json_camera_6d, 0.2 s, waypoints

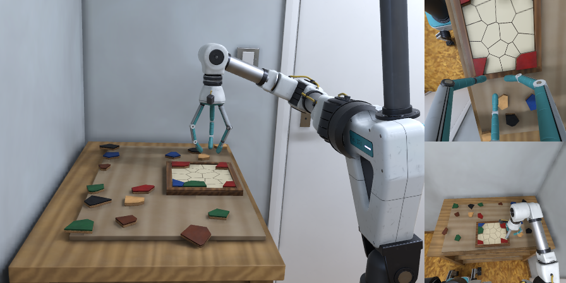R -8 21 1512, -4 97 24, -84 -17 52, 49, tips 0 -31 199, 27 15 199, -26 15 199. Base. Camera 476, 4 -97 -25
{"arm": {"position": [-0.008, 0.021, 1.512], "rotation": [-0.548, 0.179, -0.817, -0.835, -0.166, 0.524], "gripper": 0.049, "thumb": [0.000, -0.031, 0.199], "index": [0.027, 0.015, 0.199], "middle": [-0.026, 0.015, 0.199]}, "base": [0.000, 0.000, 0.000]}

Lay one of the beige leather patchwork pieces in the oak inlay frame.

{"arm": {"position": [0.001, 0.008, 1.566], "rotation": [-0.722, 0.140, -0.678, -0.690, -0.210, 0.692], "gripper": 0.048, "thumb": [0.000, -0.031, 0.199], "index": [0.027, 0.015, 0.199], "middle": [-0.026, 0.015, 0.199]}, "base": [0.000, 0.000, 0.000]}
